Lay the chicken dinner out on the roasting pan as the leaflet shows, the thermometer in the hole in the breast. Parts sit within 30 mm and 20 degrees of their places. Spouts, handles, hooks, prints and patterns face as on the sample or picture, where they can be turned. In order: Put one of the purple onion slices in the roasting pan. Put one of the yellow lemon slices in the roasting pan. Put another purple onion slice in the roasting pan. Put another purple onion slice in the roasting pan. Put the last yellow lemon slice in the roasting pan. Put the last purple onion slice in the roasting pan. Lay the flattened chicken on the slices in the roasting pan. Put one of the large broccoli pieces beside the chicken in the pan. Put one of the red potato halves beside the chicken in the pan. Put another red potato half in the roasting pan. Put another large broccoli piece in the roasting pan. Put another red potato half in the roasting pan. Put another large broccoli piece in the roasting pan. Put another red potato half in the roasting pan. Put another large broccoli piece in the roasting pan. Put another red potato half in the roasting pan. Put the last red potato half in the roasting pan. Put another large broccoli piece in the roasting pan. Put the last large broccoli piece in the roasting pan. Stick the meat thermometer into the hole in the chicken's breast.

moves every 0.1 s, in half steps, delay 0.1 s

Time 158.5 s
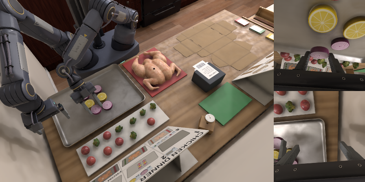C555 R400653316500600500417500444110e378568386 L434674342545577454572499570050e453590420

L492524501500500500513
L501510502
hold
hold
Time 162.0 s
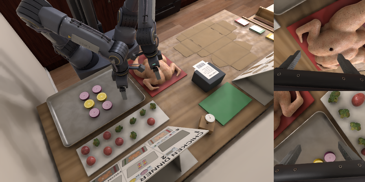C555 R474662365500600500504500400101e404569385 L516665396523597503487500599100e504565459

R583508556500464500500 L586488553497466516500
R584510558499462498500 L587488554495466515500
R584510558499462498500 L587488556495466515500
R584508558500462500500 L587488554494468513500
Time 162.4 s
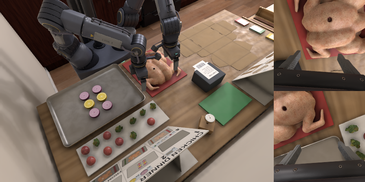C555 R493664377500600500532500405101e419574384 L535663408510599504462500593100e510565470

R586510559500464500500 L589488554494472513500
R586510559501472497500 L585488551495478510500
R581508556499480498500 L580488548496484506500
R559504541500488500500 L557490535
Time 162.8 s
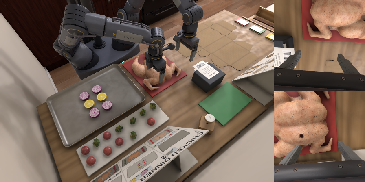C555 R512666390500600500554500416101e435582388 L554660419500600501445499583100e515566477

R537502527 L536492524500498500500
R515502512 L515496512
R503500503499500498500 L503498503
hold
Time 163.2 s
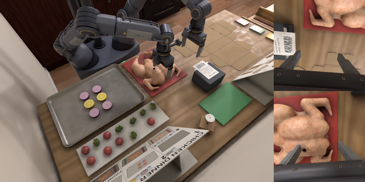C555 R519667395499600500557501418101e444586392 L562659424500600500443500582100e517567479

hold
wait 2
R496498499 L496498499
L493498498
R496498499
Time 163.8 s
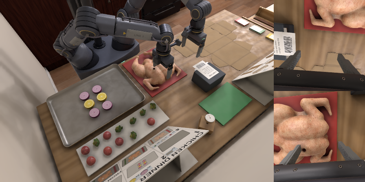C555 R519667395500600500557500418101e444586392 L561659423500600500443499582100e517567478

hold
hold
hold
B500491500
B500476501
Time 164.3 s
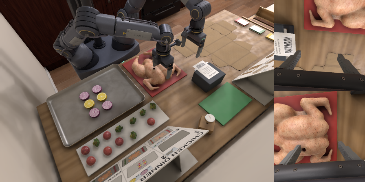C555 R519667395500600500557500418101e444586391 L561659423500600500443500582100e516567478

B500462501
B499456501
B499459501
B500472501
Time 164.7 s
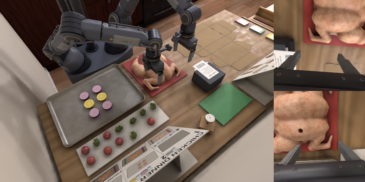C555 R505667385500600500557500418101e431586383 L547659414500600501443499582100e504567471

hold
hold
hold
hold
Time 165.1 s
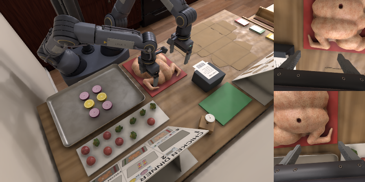C555 R502667383500600500557500418101e426586380 L544659412500600500443499582100e499567467

hold
hold
hold
hold
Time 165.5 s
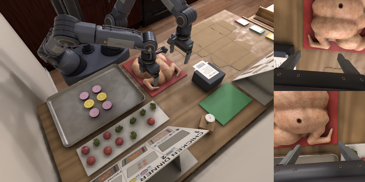C555 R501667383500600500557500418101e426586380 L544659412500600500443500582100e499567467

R496506499 L496510501
R494514500 L494524500
R491530499500502500500 L494546500
R493542498 L496562501500502500500
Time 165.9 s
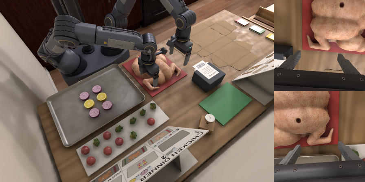C555 R501669383500600500557500418101e426586379 L543663412500600500443500582100e499567466

R494548500 L496570501
R496544501 L496568501
R496534501 L496552501
R497520499499500498492 L496532501499500498492
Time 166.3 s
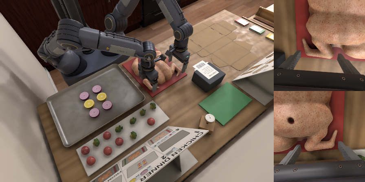C555 R500680383499600500557500418101e428589378 L543678412499600501444499583100e504571461

R498510501 L498516501
R498506501 L497506499
hold
L498498501500500500492
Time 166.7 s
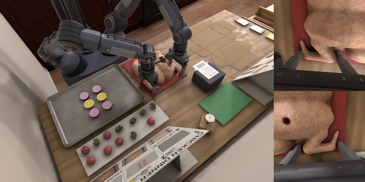C555 R500682383500600500557500418096e429590378 L543682412500600500444500583092e506573460

R496498501500500500492
L498498501500500500492
R496498501500500500492
hold
